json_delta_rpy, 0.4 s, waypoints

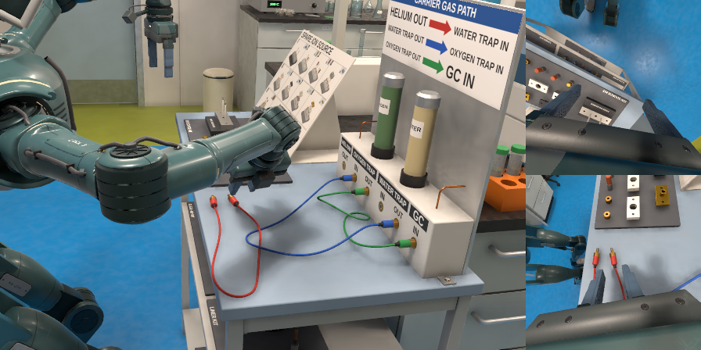R 426 -278 61, 3 62 -79, 100 -4 1, 31. L 430 214 189, 0 0 -100, 0 100 0, 110. Base. Camera -18 -1112 512, 46 79 -41, 87 -48 5

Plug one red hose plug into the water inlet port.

{"right": {"position": {"x": 0.3, "y": 9.0, "z": -11.7}, "rotation": {"roll": -0.1, "pitch": 0.2, "yaw": -0.1}}, "left": {"position": {"x": 0.1, "y": 0.2, "z": -0.1}}}
